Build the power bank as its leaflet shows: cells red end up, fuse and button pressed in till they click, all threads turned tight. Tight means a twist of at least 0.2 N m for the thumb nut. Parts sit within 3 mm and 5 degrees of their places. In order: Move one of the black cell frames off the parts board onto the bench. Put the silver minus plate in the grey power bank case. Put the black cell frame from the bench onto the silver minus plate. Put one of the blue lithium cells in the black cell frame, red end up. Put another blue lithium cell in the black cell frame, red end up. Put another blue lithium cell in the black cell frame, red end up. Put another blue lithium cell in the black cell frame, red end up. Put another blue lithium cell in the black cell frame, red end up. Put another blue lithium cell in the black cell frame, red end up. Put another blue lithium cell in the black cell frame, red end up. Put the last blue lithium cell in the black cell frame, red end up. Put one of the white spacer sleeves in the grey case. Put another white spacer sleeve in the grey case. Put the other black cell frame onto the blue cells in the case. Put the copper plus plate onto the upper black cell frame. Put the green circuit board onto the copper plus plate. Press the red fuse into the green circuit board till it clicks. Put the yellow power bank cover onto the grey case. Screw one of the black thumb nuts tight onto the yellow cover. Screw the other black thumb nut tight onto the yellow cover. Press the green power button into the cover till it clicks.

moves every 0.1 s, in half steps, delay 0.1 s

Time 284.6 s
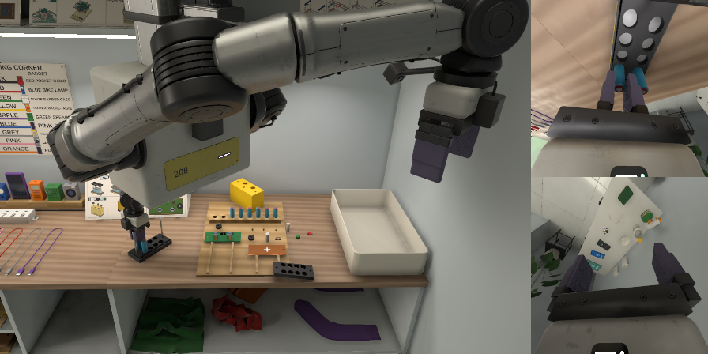C528 R561562370500600500570500571094e481532366 L389725543500600500579500438016e462644557

hold
hold
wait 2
L500476500e508498507
L500450500
L500426500
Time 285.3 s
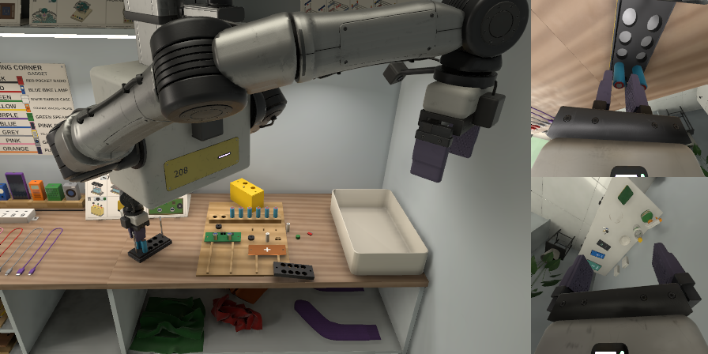C528 R561562370500600500570500571094e481532366 L389720543500600500579500438023e463643559

L504414503500500500506
L521418514500506500500
L547438530500514500500
L572462544499522498500e576488544
L586484550499526498500e589494538
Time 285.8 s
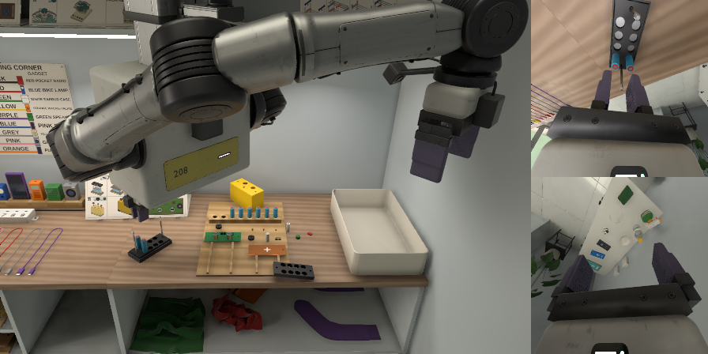C528 R561562370500600500570500571094e481532366 L398702548500600500573501432029e474637570

L590498553499528498500e593494533
L591504555500528500500e592490527
L591510555500528500500e592490522
L591514555500528500500e590486517
L589514556500528500500e588484513
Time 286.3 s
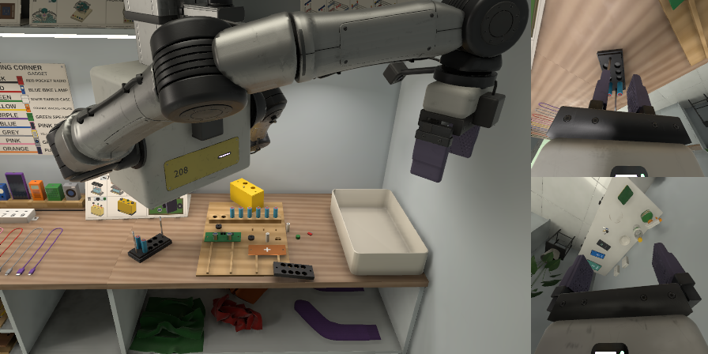C528 R561562370500600500570500571094e481532366 L421703562500600500553500415029e499635577

L588514554500528500500e584480511
L591514555499528498500e582478507
L591514555499526498500
L588516554500526500500
L588518554500528500500
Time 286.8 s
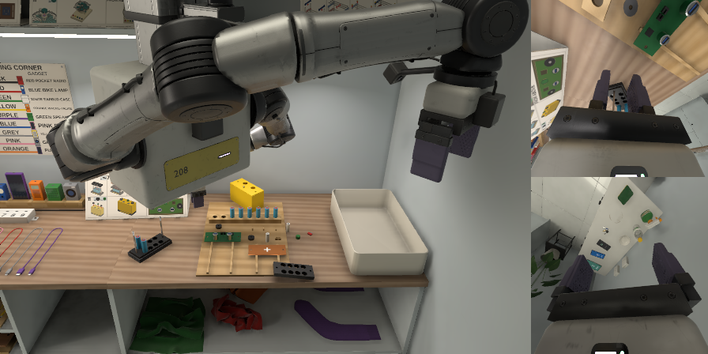C528 R561562370500600500570500571094e481532366 L445707576500600500531500405029e520628579

L588522554500528500500
L587526552500526500500
L584530549500526500500
L576530547502524499500
L558524535500518500500
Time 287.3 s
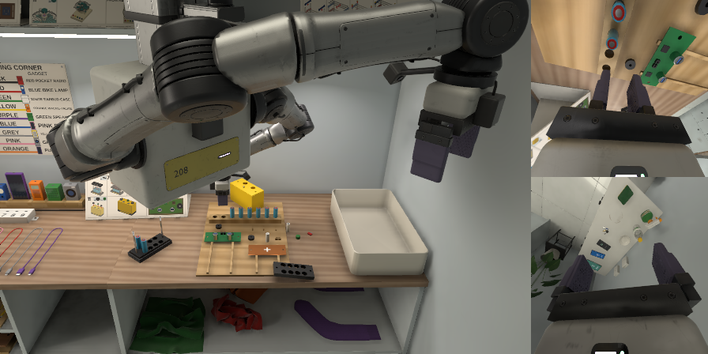C528 R561562370500600500570500571094e481532366 L467714590500600500507500400029e534622578

L539516523500512500500e520498492
L520508512
hold
hold
hold
L499514498
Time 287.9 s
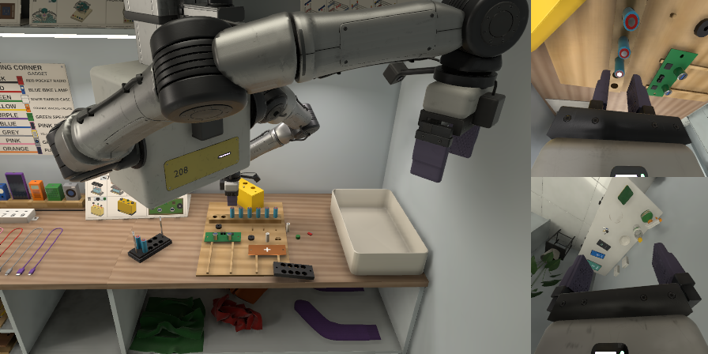C528 R561562370500600500570500571094e481532366 L472716593500600500502500400029e536622577

L499526498
L499530498
L500526500
L501524502
L500522500
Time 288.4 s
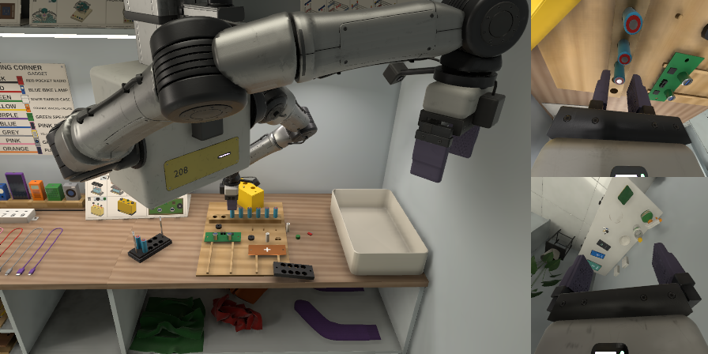C528 R561562370500600500570500571094e481532366 L472722593500600500502500400029e534626576

L499514498
L500508500
hold
hold
L500500500500500500471
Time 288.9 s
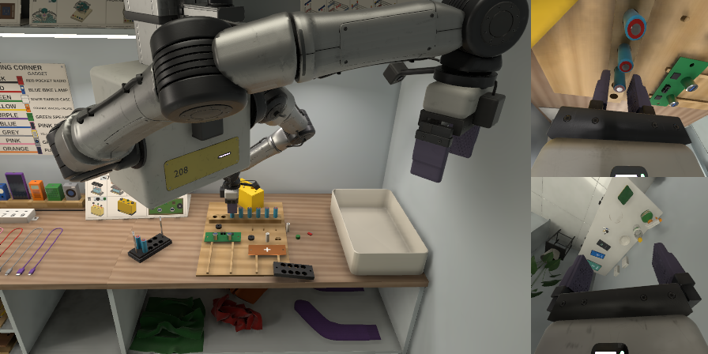C528 R561562370500600500570500571094e481532366 L472725593500600500502500400029e533627575

hold
hold
hold
hold
hold
hold
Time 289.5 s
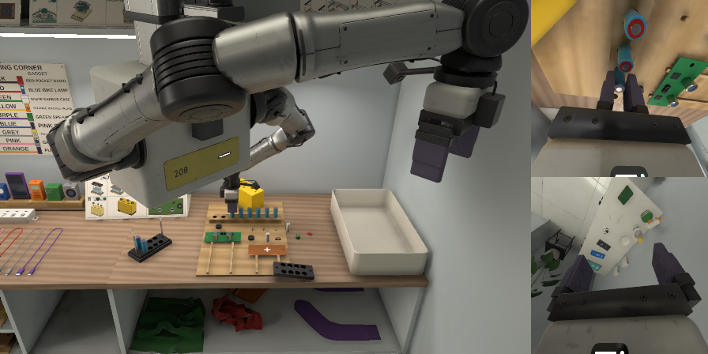C528 R561562370500600500570500571094e481532366 L472725593500600500502500400016e533627575

hold
L500472500
L500440500
L497414499
L490408494500496500500
L462422474500486500500
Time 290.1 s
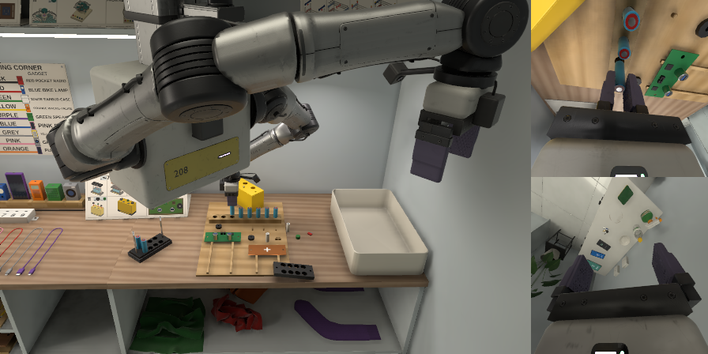C528 R561562370500600500570500571094e481532366 L472712593500600501502501400016e538618578

L434442455498478501500
L413464439497470499500e456528507
L408478435500468500500
L405486434500468500500
L405490434500466500500
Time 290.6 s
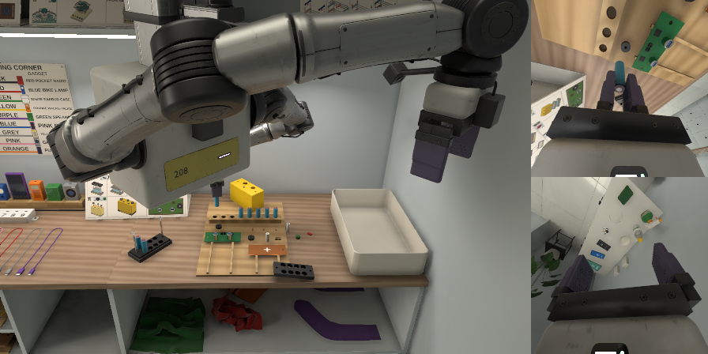C528 R561562370500600500570500571094e481532366 L453700579500600500525500403016e526623580

L404494435500466500500
L405496434500466500500
L405494434500468500500e409536488
L406494436500468500500e407532485
L405498434500468500500e402528480
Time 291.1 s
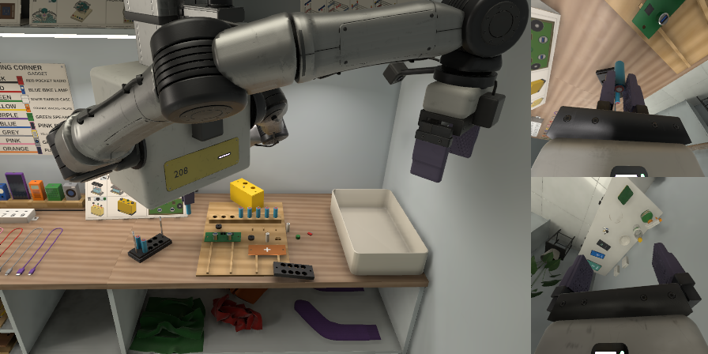C528 R561562371500600500570500571094e481532366 L428698562500600500553500415016e503632579

L406504436500466500500e400524477
L405512434498466501500e400524471
L409520436499468503500e403522464
L429538449501476502500
L451554466500484500500
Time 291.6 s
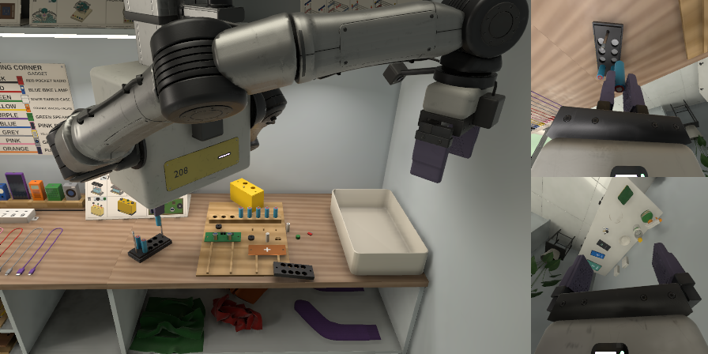C528 R561562370500600500570500571094e481532366 L404701546500600500575500434016e478638571

L478564484500492500500
L493564495
L503560501
L502550499
L500530500
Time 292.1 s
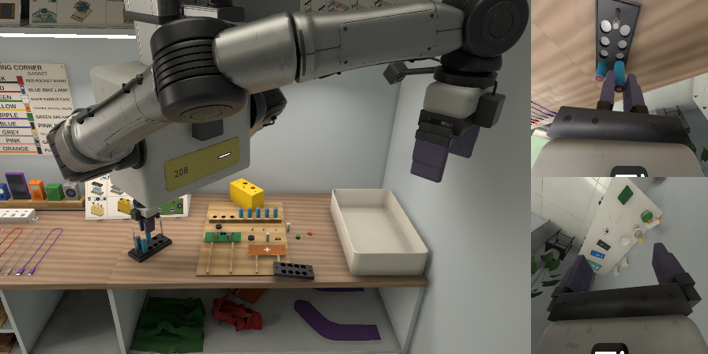C528 R561562370500600500570500571094e481532366 L399718542500600500579500438016e473644564

hold
hold
hold
L500502500
L501506502
L503510501
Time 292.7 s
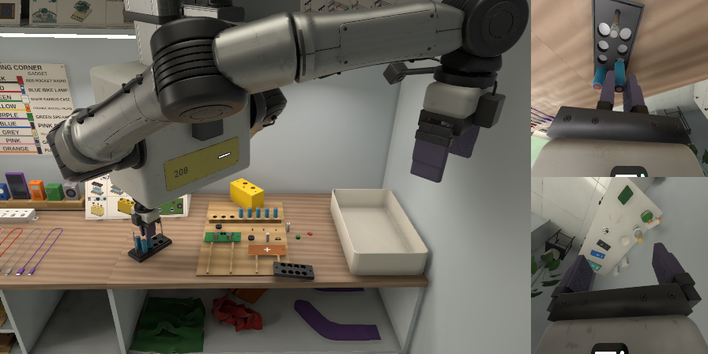C528 R561562370500600500570500571094e481532366 L399720543500600500579500438016e473644563

L502510499
L500510500
L500510500
L500510500
L500510500
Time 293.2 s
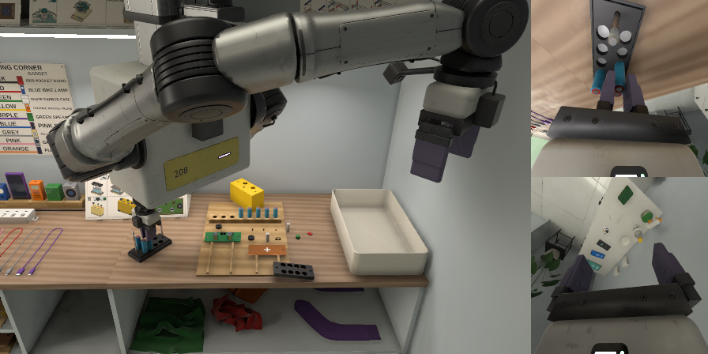C528 R561562370500600500570500571094e481532366 L399723543500600500579500438016e472645562

L500508500
L501508502
L500506500500500500510
L500502500500500500507
hold
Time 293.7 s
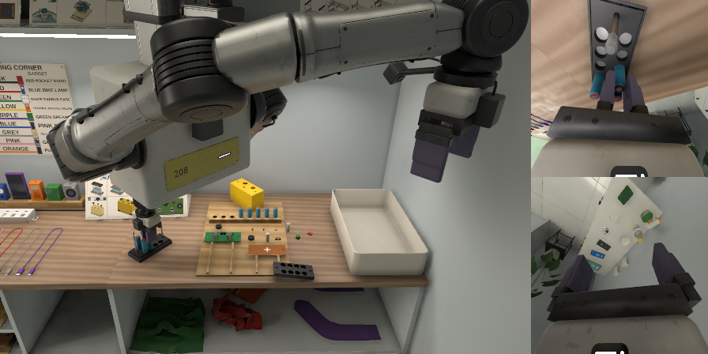C528 R561562370500600500570500571094e481532366 L399725542500600500579500438016e472646561

hold
hold
hold
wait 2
L500478500e505498506
L501456502e513490516
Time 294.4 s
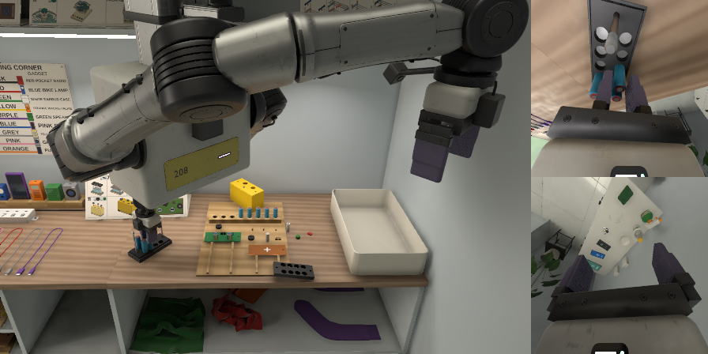C528 R561562370500600500570500571094e481532366 L400725542500600500579500438023e472645562

L514434511500504500500
L531426520500510500506
L556438534500518500500
L576458547499524498500
L588482554499526498500
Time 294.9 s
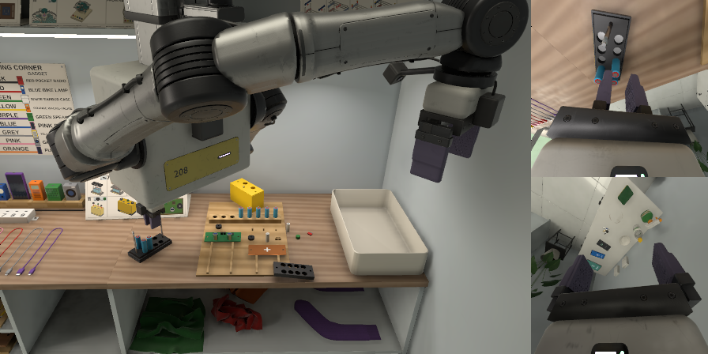C528 R561562370500600500570500571094e481532366 L408709548499600500573501431023e485639572

L590496557500528500500e595486523
L592506556500528500500
L593508554499528498500
L592508556500528500500
L590508557500528500500
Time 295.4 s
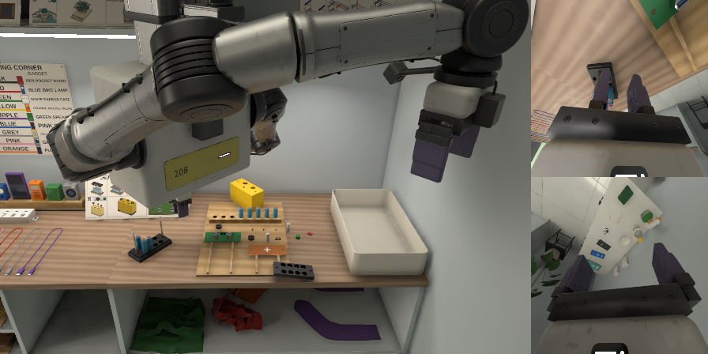C528 R561562370500600500570500571094e481532366 L431708562500600500553500415029e509634577

L592508556500528500500
L590508557500530500500e580470502
L590508557500528500500e575470497
L591510555500528500500
L590512557500528500500
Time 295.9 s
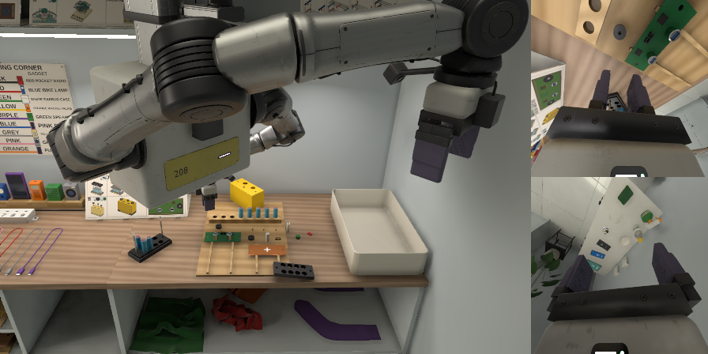C528 R561562370500600500570500571094e481531366 L455710577500600500530500405029e530625578

L589516556500528500500
L585520553500526500500
L579522549500524500500
L562520538500520500500
L542512526500514500500
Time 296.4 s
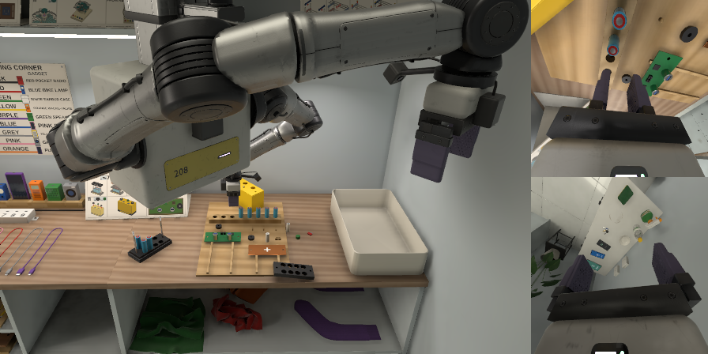C528 R561562370500600500570500571094e481532366 L477715591500600500506500400029e541618577

L520506512
hold
hold
hold
hold
hold
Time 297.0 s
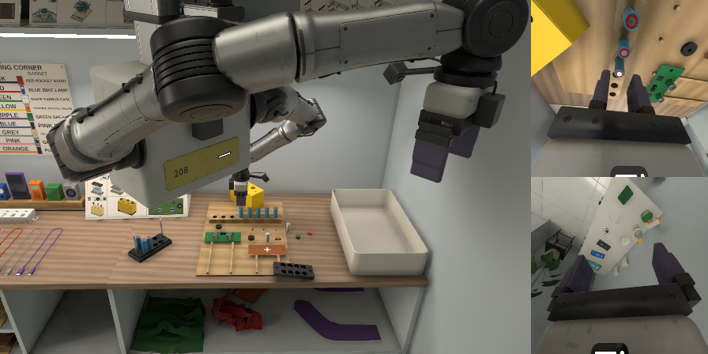C528 R561562370500600500570500571094e481532366 L481716593500600500502500400029e542617577

L500514500
L500528500
L499532498
L499526498
L500522500
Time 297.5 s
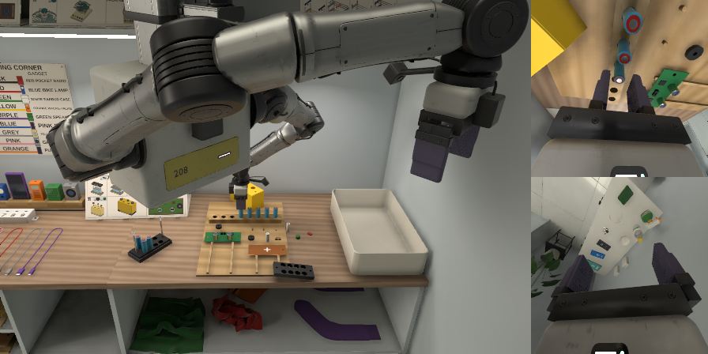C528 R561562370500600500570500571094e481532366 L481721593500600500502500400029e540620576

L503520501
L500514500
L500508500
hold
hold
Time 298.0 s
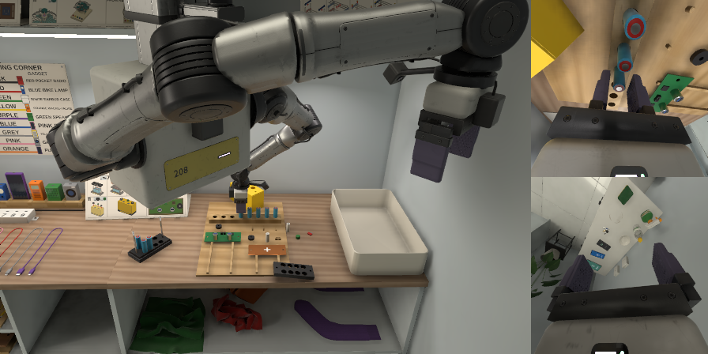C528 R561562370500600500570500571094e481532366 L481725593500600500502500400029e538623575

L500500500500500500471
hold
hold
hold
hold
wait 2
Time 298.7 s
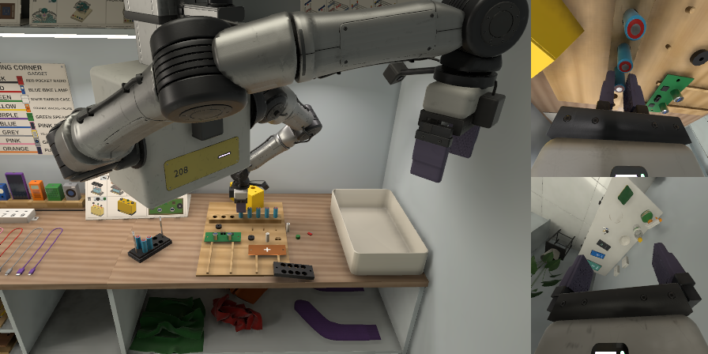C528 R561562370500600500570500571094e481532366 L481725593500600500502500400017e538623575

hold
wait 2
L500472500e514486502
L500442500e525470505
L500418500
L492414497500498500500
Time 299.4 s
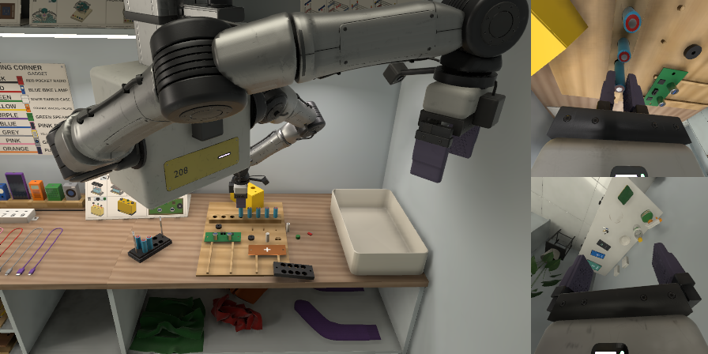C528 R561562370500600500570500571094e481532366 L481717593500600500502500400016e541620576

L467424483500490500500
L439442468499482498500
L417458457499478498500
L408472453500474500500
L407480451498474501500
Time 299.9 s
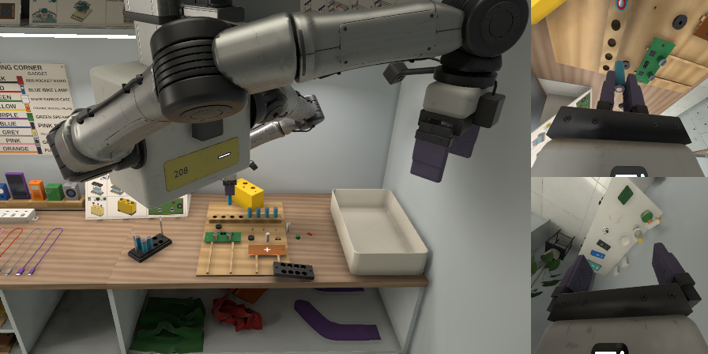C528 R561562370500600500570500571094e481532366 L465700585500600501518500402016e538616579

L406484452498474501500e436542506
L406488452500474500500e429544502
L406490452500472500500e422542502
L406490452500472500500
L406490452500472500500
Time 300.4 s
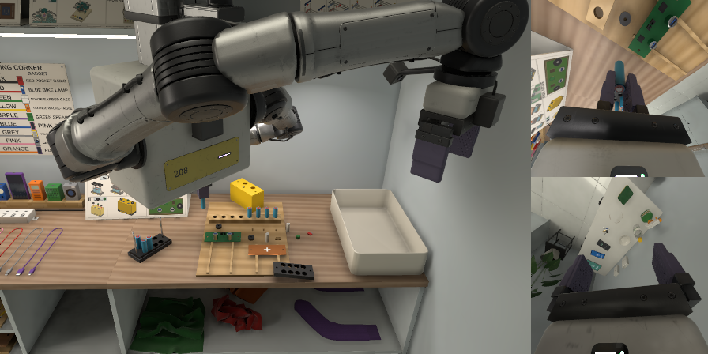C528 R561562370500600500570500571094e481532366 L441697572500600500541500409016e518626581

L406490452500474500500
L407490451500474500500
L407490451501474502500
L406492452501472502500e408522482
L406496452500472500500
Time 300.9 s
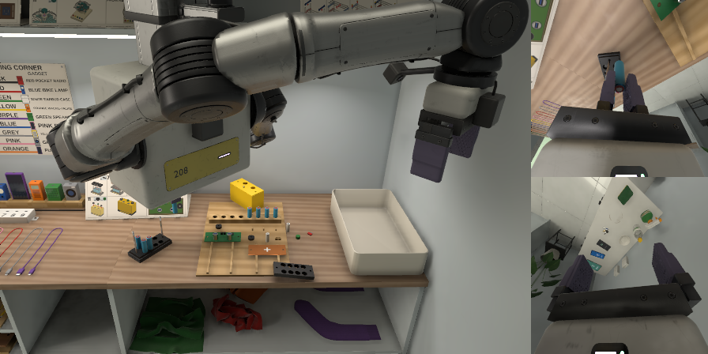C528 R561562370500600500570500571094e481532366 L416695560500600500562500422016e494632578

L407504451500474500500
L411522453500476500500
L420542458500476500500
L442558469500482500500
L466566482501490502500
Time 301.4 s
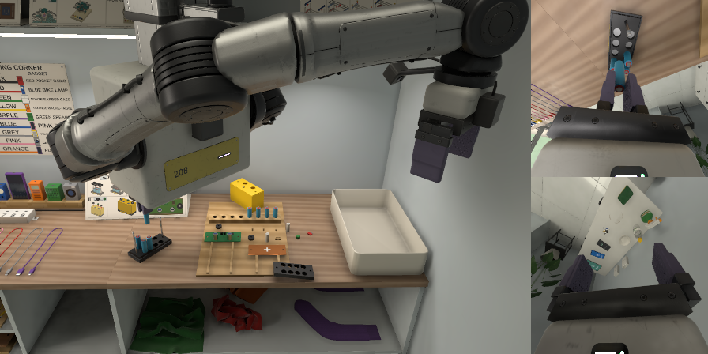C528 R561562370500600500570500571094e481532366 L394702548501600500578500437016e471637570

L487568493e483528466
L496568497e493528470
L500560500e495522473
L503552501e496518479
L501530502
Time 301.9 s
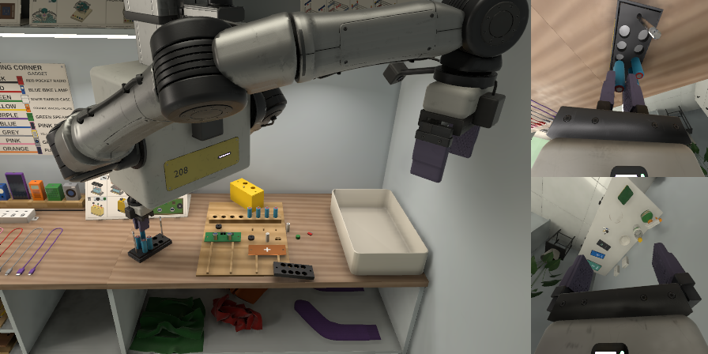C528 R561562370500600500570500571094e481532366 L393718547500600500579500438016e467643562

hold
hold
hold
L502500499
L502504499
L500508500
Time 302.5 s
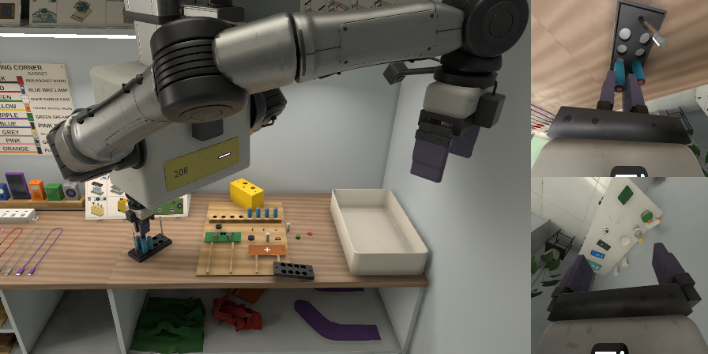C528 R561562370500600500570500571094e481532366 L393720548500600501578500438016e467643561

L500510500
L500510500
L500512500500498500500
L500510500
L500510500
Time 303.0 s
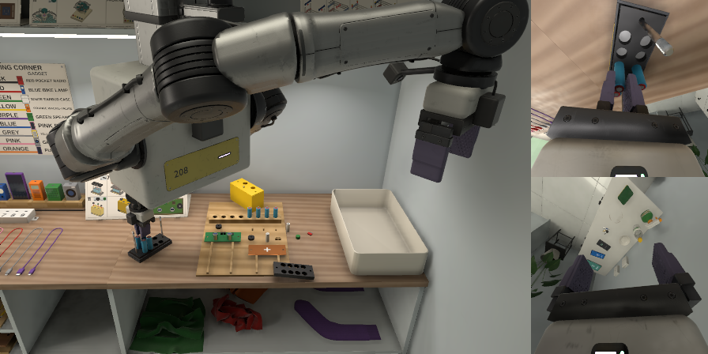C528 R561562370500600500570500571094e481532366 L393723548500600500579500439016e467644560

L500510500
L500508500
L500506500500500500510
L501502502500500500507
L500500500
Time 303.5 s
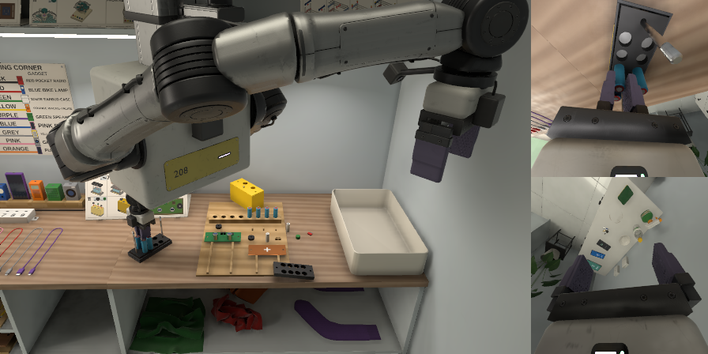C528 R561562370500600500570500571094e481532366 L393725548500600500579500439016e466645559

hold
hold
hold
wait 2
L500480500
L503456501500502500500
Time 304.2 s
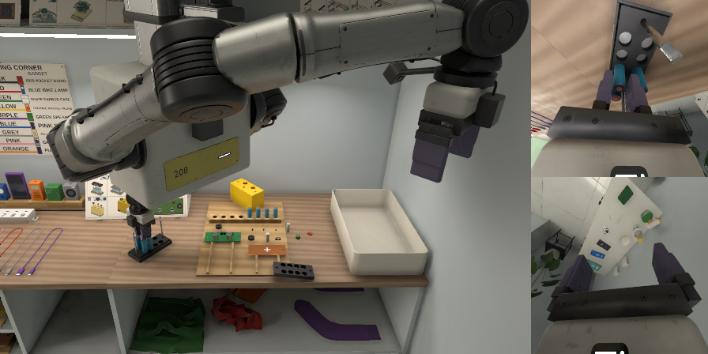C528 R561562370500600500570500571094e481532366 L393724547500600500579500439023e467644560

L517434511500506500500
L537430519500510500506
L563440531499516498500e571482547
L582458537497520499500
L593478542498524501500
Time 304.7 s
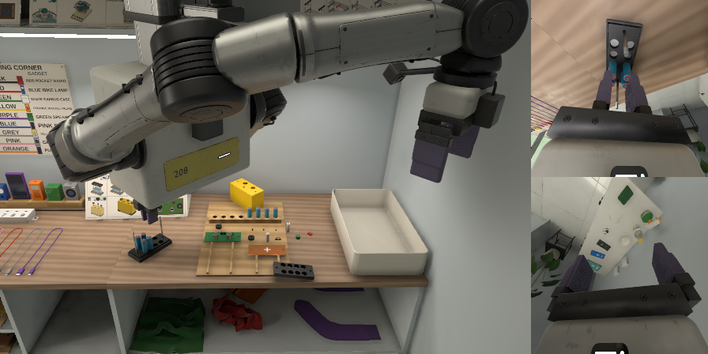C528 R561563370500600500570500571094e481532366 L405708553500600500572500430030e481639571

L597492545500526500500
L598502546499526498500
L597506545499524498500
L597506545500526500500e593482511
L597506545500526500500e593480506
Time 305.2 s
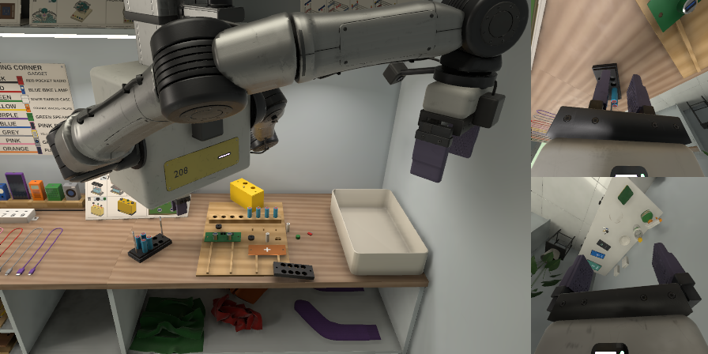C528 R561562371500600500570500571094e481532366 L430708565500600500554500416029e506634577

L597508545500526500500e588474505
L595508546500524500500e583470505
L595508546500524500500e580466502
L597508545499524498500e576464499
L596506547500526500500
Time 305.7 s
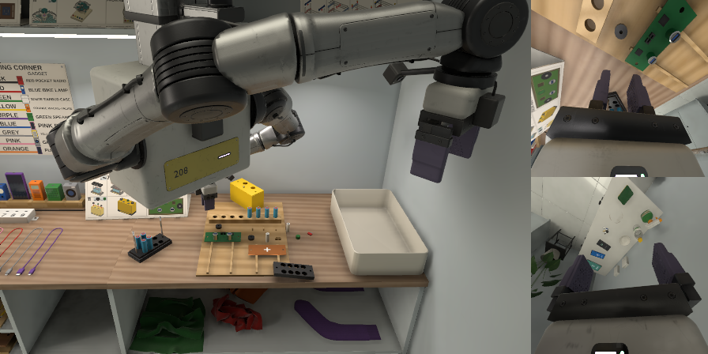C528 R561562370500600500570500571094e481532366 L455710577500600500533500406029e528626578

L595508546500526500500
L595512546500526500500
L594518544500524500500
L592520543500524500500
L585522539500522500500
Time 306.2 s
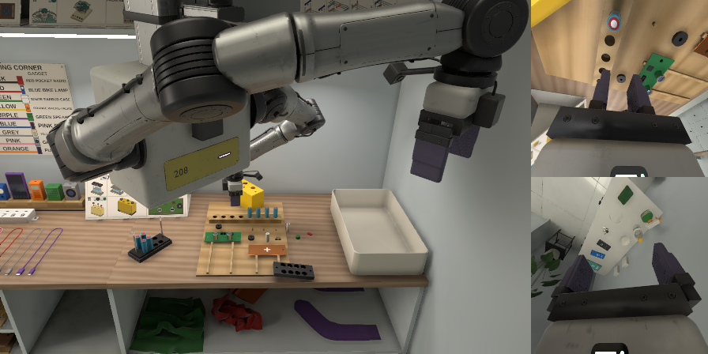C528 R561562370500600500570500571094e481532366 L480713588500600500511500401029e543616577

L565518530500516500500
L544512520500510500500
L521506510500506500500
L506502504
hold
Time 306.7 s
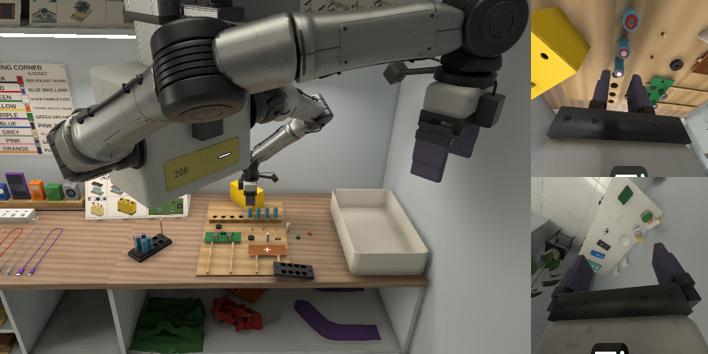C528 R561562370500600500570500571094e481532366 L491716593499600500502500400029e547613576

hold
hold
hold
L500514500
L500526500
L499530498
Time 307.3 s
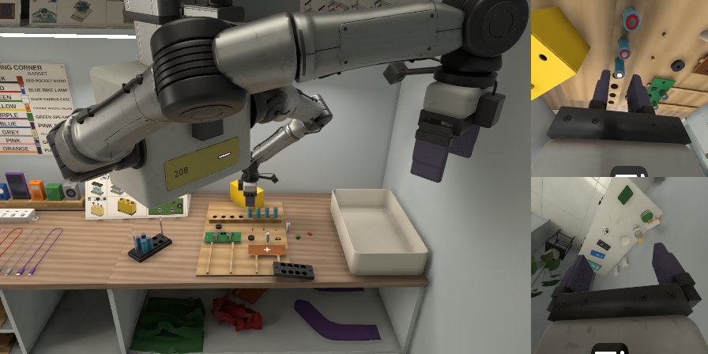C528 R561562370500600500570500571094e481532366 L490718593500600500502500400029e546614576

L500526500
L500524500
L500520500
L500514500
L500508500
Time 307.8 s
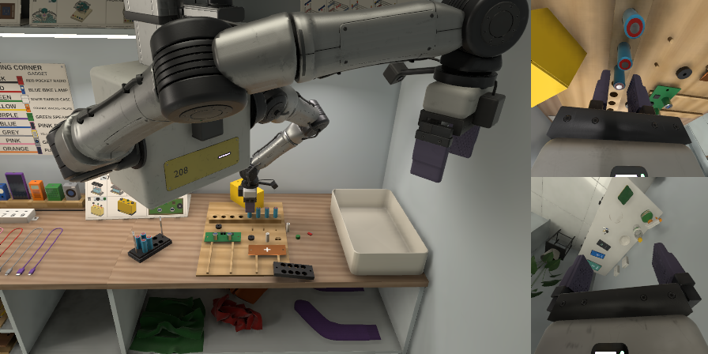C528 R561562370500600500570500571094e481532366 L490725593499600500502500400029e543619575

hold
hold
L500500500500500500471
hold
hold
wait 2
